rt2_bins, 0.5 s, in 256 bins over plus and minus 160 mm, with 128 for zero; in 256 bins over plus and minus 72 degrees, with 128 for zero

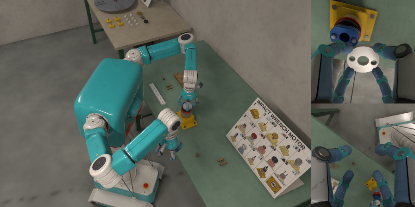R 397 -301 333, 0 0 -100, -56 83 0, 51, tips 0 -32 123, 33 0 123, 0 32 123, -33 0 123. L 401 129 175, 1 -1 -100, 99 12 1, 47, tips 0 30 123, 30 0 123, 0 -31 123, -31 0 123. Base. Camera 539 -933 1329, -20 65 -73, 96 28 -2

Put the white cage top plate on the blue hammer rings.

0 128 128 128 128 128 128 151 128 128 128 128 128 128 128 128 128 128 128 128 120 157 119 129 128 129 190 128 128 128 128 127 128 128 128 128 128 127 128 128 128 128
